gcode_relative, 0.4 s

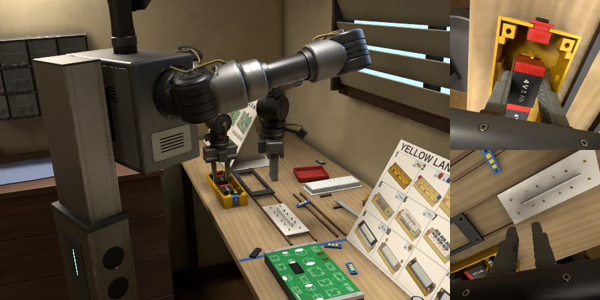R 374 -212 897, 0 1 -100, -66 -75 0, 19. L 403 63 805, 0 0 -100, 89 -45 0, 33. Base. Camera -565 -1069 1415, 62 71 -32, 74 -67 -6

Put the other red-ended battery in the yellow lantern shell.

T2 G91 G1 X0.2 Y-0.1 Z-3.8 A0.0 B0.0 C0.0 S0.3
